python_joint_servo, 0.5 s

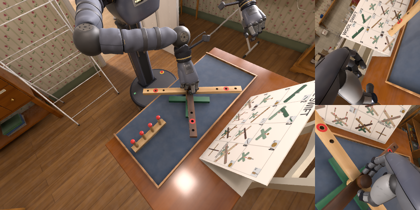R joints 89 33 -104 97 58 -78 96, 577 -142 131, -13 5 -99, 90 -40 -14, 37, tips 15 21 124, 24 73 126, 6 72 125, -10 41 61, -21 39 55. L joints 71 58 -81 102 57 -33 10, 629 220 185, 38 -1 -93, -71 65 -29, 22, tips 16 -21 107, 17 -72 108, 6 -43 74, -10 -40 66, -22 -39 59. Torso joints 675. Base. Camera 835 -472 659, -47 26 -85, 66 74 -14
right.servo_j([1.550, 0.572, -1.808, 1.700, 1.005, -1.357, 1.672])
right.gripper.move(0.037)
right.move_thumb(0.015, 0.021, 0.124)
right.move_index(0.024, 0.073, 0.126)
right.move_middle(0.006, 0.072, 0.125)
right.move_ring(-0.010, 0.041, 0.061)
right.move_little(-0.021, 0.039, 0.055)
left.servo_j([1.247, 1.018, -1.412, 1.772, 0.992, -0.568, 0.182])
left.gripper.move(0.022)
left.move_thumb(0.016, -0.021, 0.107)
left.move_index(0.017, -0.072, 0.108)
left.move_middle(0.006, -0.043, 0.074)
left.move_ring(-0.010, -0.040, 0.066)
left.move_little(-0.022, -0.039, 0.059)
torso.move(0.675)
base.move(0.000, 0.000, 0.000)

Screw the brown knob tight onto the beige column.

right.servo_j([1.594, 0.735, -1.889, 1.700, 1.248, -0.780, 0.572])
right.gripper.move(0.038)
right.move_thumb(0.016, 0.020, 0.125)
right.move_ring(-0.010, 0.041, 0.064)
right.move_little(-0.021, 0.039, 0.057)
left.servo_j([1.242, 1.018, -1.413, 1.770, 0.985, -0.563, 0.186])
left.move_little(-0.021, -0.039, 0.059)
torso.move(0.678)
